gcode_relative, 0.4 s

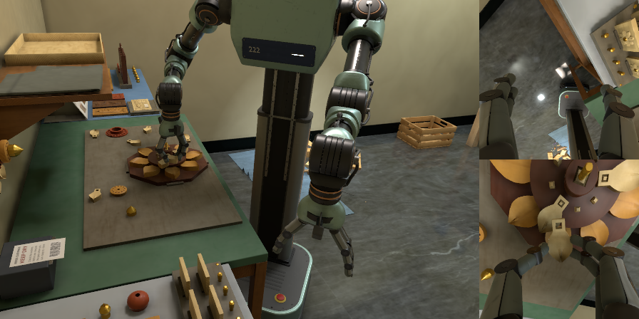R 225 -321 95, 0 -1 -100, -87 50 -1, 29, tips 0 -23 145, 12 24 146, -12 22 146. L 655 237 191, 0 0 -100, 0 -100 0, 126, tips 0 75 145, 12 -74 147, -12 -74 147. Base. Camera 1271 262 720, -84 -27 -47, -33 94 5

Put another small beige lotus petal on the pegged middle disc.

T1 G91 G1 X-32.9 Y1.3 Z-9.6 A-0.1 B-0.2 C1.4 S14.7
